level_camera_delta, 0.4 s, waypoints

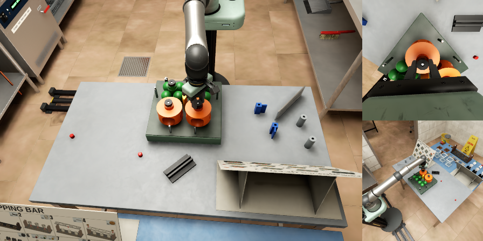R 12 748 601, 0 100 0, -73 0 -69, 30. Base. Camera 912, -6 82 57, 100 7 0

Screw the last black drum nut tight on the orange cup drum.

R500500500500538500515 B500500500
